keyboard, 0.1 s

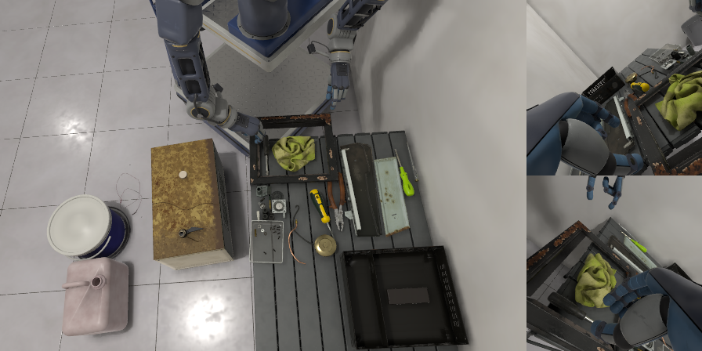R -83 893 525, 4 100 8, 99 -3 -16, 21, tips 13 23 104, 18 56 105, 3 57 105, -10 58 102. L 165 896 636, -16 92 -36, -13 34 93, 26, tips 13 -13 105, 13 -66 105, 5 -37 63, -9 -34 56. Camera 1507, -5 92 39, 100 5 0

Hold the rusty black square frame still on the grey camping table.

R> d8 f9 w4 q3 z3 L> a14 f10 w4 k2 e3
